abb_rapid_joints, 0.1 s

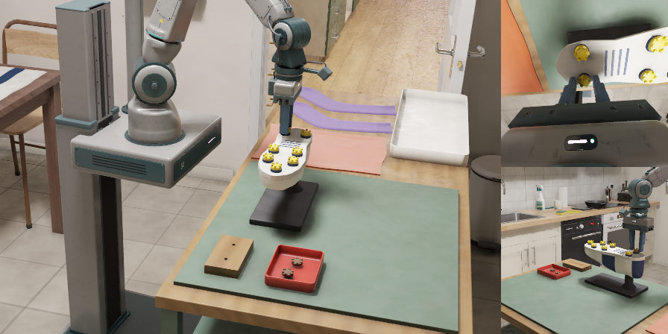R joints -27 14 -46 117 12 54 149, 458 -92 1063, 0 -1 -100, 10 -99 1, 30. Torso joints 548. Base. Camera 940 -1707 1712, -30 86 -41, 94 35 4
MoveAbsJ [-27.4,13.9,-45.9,116.5,11.9,54.1,149.4], vmax, fine, tool0;
g_MoveTo 30.0;
Set_torso [548.4];
Set_base [0.0,0.0,0.0];

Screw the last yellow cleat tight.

MoveAbsJ [-22.6,12.8,-40.1,116.6,9.9,53.7,121.2], vmax, fine, tool0;
